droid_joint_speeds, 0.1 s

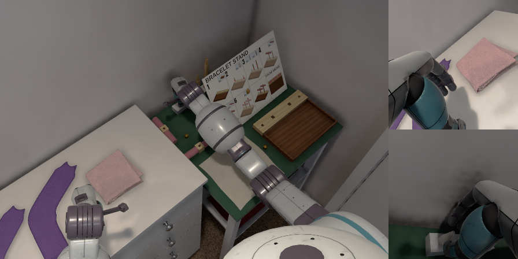R joints 54 12 -16 66 -2 -62 28, 941 -270 81, 14 -5 -99, 95 -28 15, 32, tips 22 33 153, 30 84 154, 6 85 154. L joints 33 29 -8 134 26 -109 27, 560 241 264, -1 0 -100, -100 0 1, 60, tips 21 -18 153, 30 -98 154, 6 -98 154. Torso joints 538. Base. Camera 42 192 1364, 47 -28 -83, -51 -86 0

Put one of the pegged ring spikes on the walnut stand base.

[-0.03, -0.02, 0.00, -0.14, -0.03, 0.16, 0.03, 0.76, 0.001, 0.033, -0.003, 0.000, -0.021, 0.002, 0.000, 0.000, 0.000, 0.00, 0.00, 0.00, 0.01, 0.00, 0.00, 0.00, 0.49, 0.000, 0.000, 0.000, 0.000, 0.000, 0.000, 0.000, 0.000, 0.000, 0.000, 0.000, 0.000, 0.00]
